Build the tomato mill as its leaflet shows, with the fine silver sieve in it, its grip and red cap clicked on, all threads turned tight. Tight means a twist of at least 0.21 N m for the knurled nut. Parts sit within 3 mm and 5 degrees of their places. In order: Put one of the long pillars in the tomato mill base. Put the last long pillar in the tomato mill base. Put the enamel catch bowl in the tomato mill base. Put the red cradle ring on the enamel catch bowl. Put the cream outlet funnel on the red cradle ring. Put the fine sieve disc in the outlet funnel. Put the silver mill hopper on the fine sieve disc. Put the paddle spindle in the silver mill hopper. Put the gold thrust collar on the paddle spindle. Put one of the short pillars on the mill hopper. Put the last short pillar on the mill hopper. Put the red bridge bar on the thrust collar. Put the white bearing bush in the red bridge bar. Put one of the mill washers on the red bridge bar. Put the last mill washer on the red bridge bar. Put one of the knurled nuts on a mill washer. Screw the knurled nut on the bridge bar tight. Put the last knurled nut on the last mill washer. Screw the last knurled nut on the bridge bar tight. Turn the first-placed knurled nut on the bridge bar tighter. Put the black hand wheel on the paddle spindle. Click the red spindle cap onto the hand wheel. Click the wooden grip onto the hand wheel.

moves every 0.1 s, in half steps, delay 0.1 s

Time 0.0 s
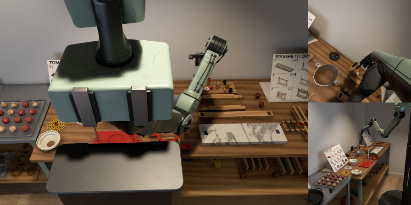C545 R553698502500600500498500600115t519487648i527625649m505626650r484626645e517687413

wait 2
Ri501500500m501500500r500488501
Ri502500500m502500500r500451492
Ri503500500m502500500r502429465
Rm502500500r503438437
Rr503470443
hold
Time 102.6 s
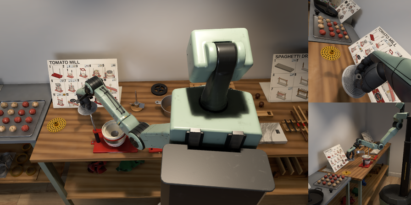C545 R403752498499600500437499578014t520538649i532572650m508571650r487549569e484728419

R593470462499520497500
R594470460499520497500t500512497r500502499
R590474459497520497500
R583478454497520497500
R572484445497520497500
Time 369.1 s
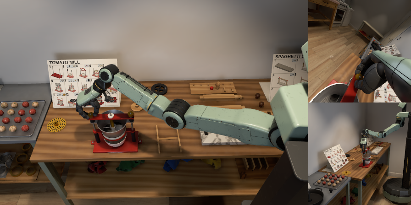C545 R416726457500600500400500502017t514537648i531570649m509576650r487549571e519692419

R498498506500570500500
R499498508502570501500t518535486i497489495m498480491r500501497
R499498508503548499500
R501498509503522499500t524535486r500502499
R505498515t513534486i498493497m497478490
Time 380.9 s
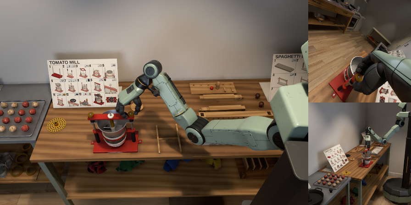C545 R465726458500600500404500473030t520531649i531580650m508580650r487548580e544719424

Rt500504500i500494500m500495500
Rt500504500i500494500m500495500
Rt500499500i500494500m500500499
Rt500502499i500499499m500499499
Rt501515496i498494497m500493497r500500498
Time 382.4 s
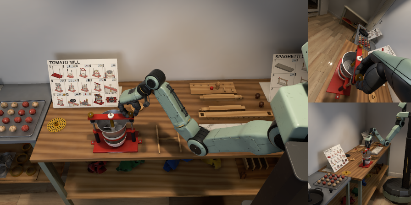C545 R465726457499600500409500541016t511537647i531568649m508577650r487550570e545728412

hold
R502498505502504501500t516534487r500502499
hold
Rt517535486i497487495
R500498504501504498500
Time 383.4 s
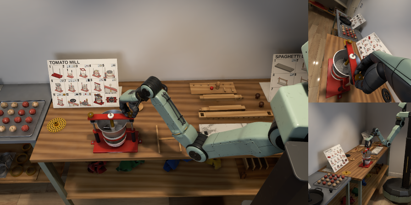C545 R465726458499600500426500567016t515537648i532569649m508576650r487552568e543728408

hold
Rt517535486
hold
R501498503501504498500
R501498503501524498500
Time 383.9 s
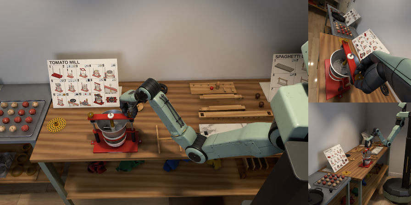C545 R465726458499600500430500571017t518537648i532569649m507576650r487552568e543728407

R501498503500546500500
R501498503500556500500
R501498503501556498500
R501498503501536498500
R502498501500514500500
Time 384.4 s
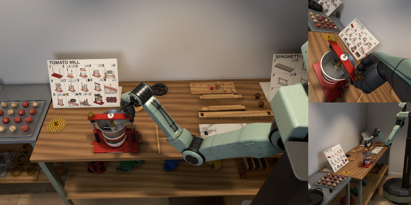C545 R465726458500600500464500593017t518537648i532569649m507576650r487552568e537726403

hold
Rt515536485i495484493
Rt512529490i496487495m500485493
R504498501501500498500t505511497i498495498m500494498
R504498501500498500500t500499500i501500500m500499500
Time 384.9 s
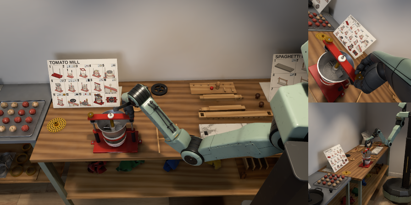C545 R465726458500600500467500594017t519536648i532570650m508576650r487552568e537726403

R504498501500492500500m500501500
R504500501500482500500i500501500
R503500499500456500500t501500500m500501500
R503500499500426500500t500499500i499502500m500503500
R502500501500412500500t500495499i500508499m500507499r500499503
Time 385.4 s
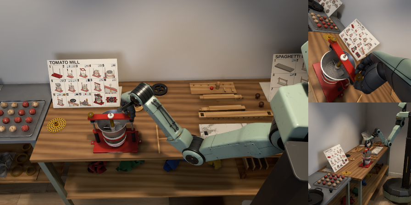C545 R465726458500600500444500583022t519534649i533573650m508578650r487552568e542728406

R501500498498410499500t500491499i499514499m500510499r500497507
R501500498498408499500t501492500i498514499m500506500r500497508
R501500498499406502500t501497500i499506500m500502500r500498508
R503500499497406503500t500501501i499500501m500498501
R503500499497408501500m501498500r500500503
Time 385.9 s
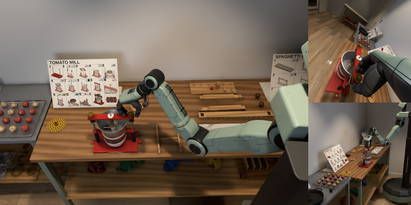C545 R465726458501600501402501519043t519525648i531587649m508586650r487549576e545725417

R502498501499434502500
R500498500497472503500t500501500i500499500r500500501
R501498498497494501500
hold
Rt500501500i500499500m500499500
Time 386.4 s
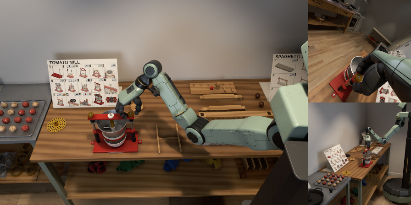C545 R465726458500600500404500472038t519528649i531585650m509584650r487549579e544719424

Rt500504500i500496500m500496500
Rt500505500i500495500m500495500
Rt500505500i500495500m500495500
Rt500505500i500495500m500495500
Rt500504500i500495500m500495500
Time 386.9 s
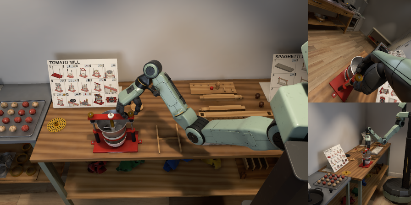C545 R465726458500600500404500472029t519532649i531580650m509580650r487549579e544719424

Rt500499500i500495500m500495500
Ri500495500m499500500
Rt500503499i500499499m499498499
Rt502518496i499494498m499492497r500500498
Rt503529491i498489496m500487495r500500496
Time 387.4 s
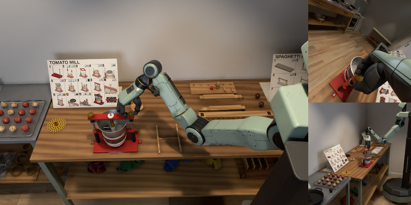C545 R465726458500600500404500472024t519533649i531575650m508576650r487549579e544719424

hold
Rt503527491i498488496m499487495r500500496
R498500499500516500500t503530489i498486495m499485493r500500497
R498500499500536500500t504533487i497484494m499483492r500500497
R498500499500560500500t505536486i497484494m499482492r500501497
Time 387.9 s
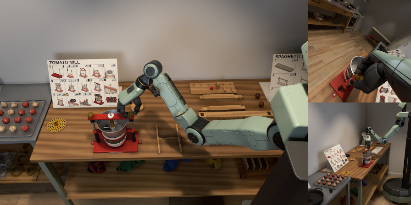C545 R466726458500600500403500477020t519536648i531573649m508575650r487549574e545720424

R497500501500582500500r500501497
R499498504502586501500i498486495r500501497
R500498506502578501500i498489496m499480491r500501497
R501498509502556501500
R503498510503526499500t512534486i498492497m499478490r500501498
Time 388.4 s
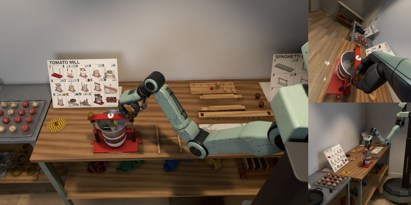C545 R465726457499600499412500547016t513537648i530568648m508578650r487550569e545728411

R503498508501508498500
hold
Rt512533488m499479491r500501499
Rt506516495i499496498m500489496r500501500
Rt499500500i500499500m499500500r500500501
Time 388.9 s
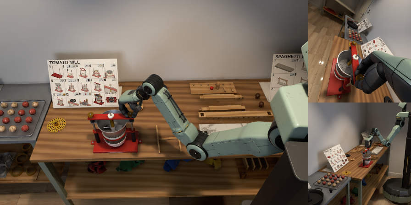C545 R465726457500600500414500551017t514537648i530568648m508578650r487551567e545728411

Rt499500500i500501500m499500500r500499501
Rt500499500m499501500
Ri500501500
Rt500500499i499501499m500502499
Rt500496500i499506500m500505500r500500501
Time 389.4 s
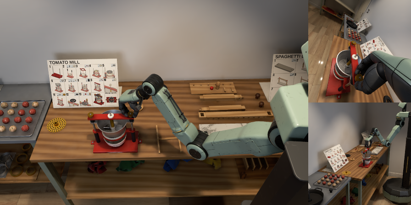C545 R465726458500600500415500552022t514534648i531571649m508580650r487551568e545728411

Rt503494500i500511500m500506500r500498506
Rt504495501i500512501m500503500r500497507
Rt504498501m500500499r500498508
Ri500502501r500500506
Rt502501500m500499500
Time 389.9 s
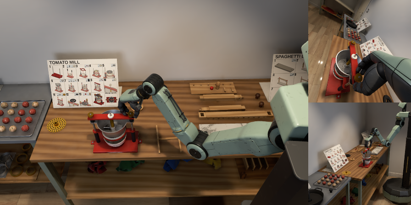C545 R465726458500600500415500553036t518529649i531584650m508584650r487548577e545728411

hold
Ri500499500r500500501
hold
Rt500504500i500496500m500496500
Rt500505500i500495500m500495500
Ri500495500m500495500
Rt500504500i500495500m500495500
Rt500501500i500495500m500495500
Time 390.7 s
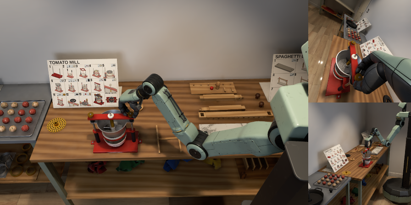C545 R465726458500600500415500553025t520534649i531578650m508579650r487549579e544728411

Rt500499500i500495500m500499500
Ri500495500
Rt501509498i499497499m500495498
Rt502522494i498491497m500489496r500500497
Rt502527491i498488495m500486494r500500496
R502500501500514500500t502525492
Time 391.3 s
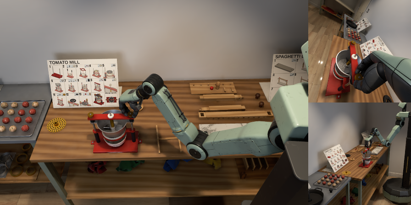C545 R465726458500600500415500553019t520536648i530573650m508576650r487549577e545728411

R500500500500534500500t502525492i498488496m499486495r500500497
R500498500500558500500m499486495r500500497
R501500503500578500500t506528490i497487495m499484493r500500497
R500500504501582498500t510533487i497485494m499481491r500500497
R502498505501578498500t513535486m499479490r500501497
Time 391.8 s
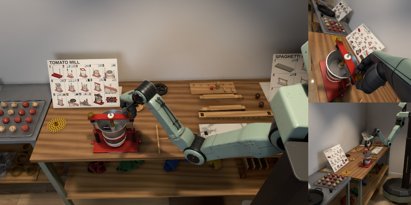C545 R464726457499600499456500590018t511537648i531570649m508578650r487549572e539726404

R507498505503560499500t515535487r500501497
R511498504501530498500m499476490r500501497
R511498504501510498500
Ri498490496m498475489r500501498
hold
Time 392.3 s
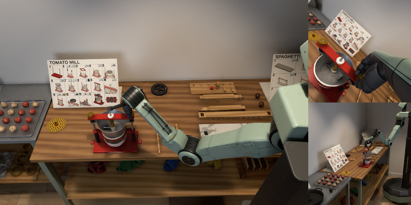C545 R464726457499600501481499598016t515538648i531568648m510579651r487550568e535724402

hold
Rt507519494i498494498m497485495
Rt500502500i499499500m499498500r500500501
Rt500499500i500501500m499500500
Rm500501500
Rt500500499i500500499
Ri499500499m500501499
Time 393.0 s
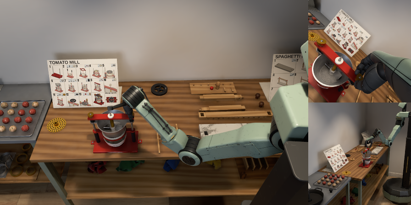C545 R465726458500600501482499598021t516535648i532571649m510580651r487551569e535724402

R506500502498500499500t499498499i499503499m500504499
Rt501493500i500510500m500507499r500498505
Rt502489500i500516500m499508499r500498507
Rt503489501i499519501m499507500r500498508
Rt502494501i499510501m499503500r500500506
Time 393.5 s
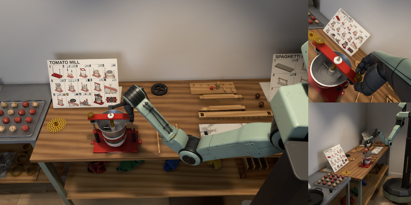C545 R465726459500600500483500599040t518527648i532584649m509587650r487549574e535724402

R498500499t501499501i499502501m499500500r500500504
hold
R500498500i500498500
R500496500i500499500r500500501
R500494500
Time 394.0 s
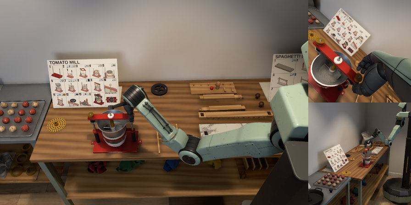C545 R465725458500600500483500598046t519524649i530589650m508589650r487548579e534724402

R501492498
R501488498
R500482500
R500478500
R500482500
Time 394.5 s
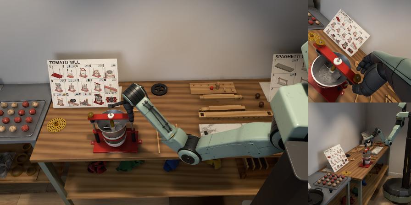C545 R465722458500600500483500598046t519524649i530589650m508589650r487548580e533722403

R500492500
hold
R502500501
hold
R502494505t501497500i500502500m500503500
R507480516t501494500i500506500m500506500
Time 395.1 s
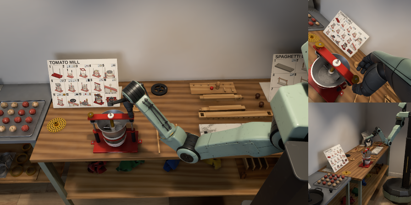C545 R465720458500600500482500598046t519524649i530589650m508589650r487548580e532721403

R513476538500498500500t500490500i500509500m500509500
R524486570500496500500t500489500i500511500m500511500
R533496593500494500500t500488500i500511500m500511500
R536498599500494500500t500489500i500511500m500511500
R535498596502496501500t500488500i500511500m500511500
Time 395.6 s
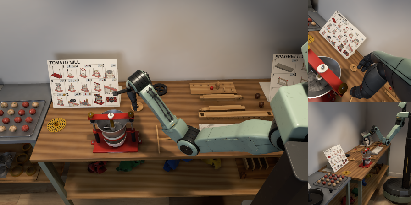C545 R471717475500600500479501598074t519510649i531603650m508603650r487548580e535718415

R533496595501496503500t500489500i500511500m500511500
R533498595501494503500t500488500i500511500m500511500
R535498596502494501500t500489499i500510500m500511500
R535498596502496501500t500490498i500510499m500511500
R535498596502496501500
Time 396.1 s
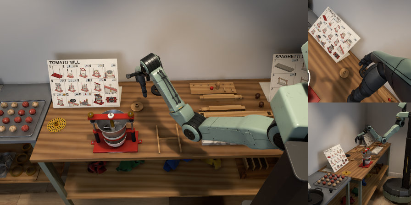C545 R481716502500600500474501597110t519492649i531621650m508620650r487548580e542712430

R535496596502494501500
R535498596502494501500
R535498596501496503500
R535498596501496503500
R535498596502494501500
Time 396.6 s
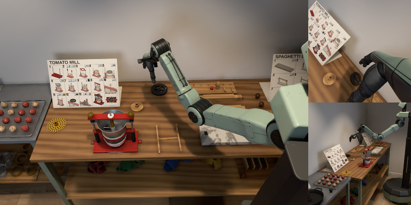C545 R491716529500600499469501595115t519487647i531625649m508626650r487548580e549702445

R533498595502494501500
R530496592504496501500
R529496583504496501500
R526498575504496501500
R519498564
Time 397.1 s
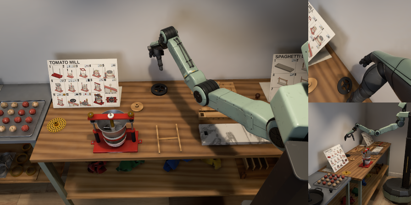C545 R500715554501600499465501594115t519487647i531625649m508626650r487548580e554684458

R515498549502498501500
R508498527
hold
hold
R498500499502500501500
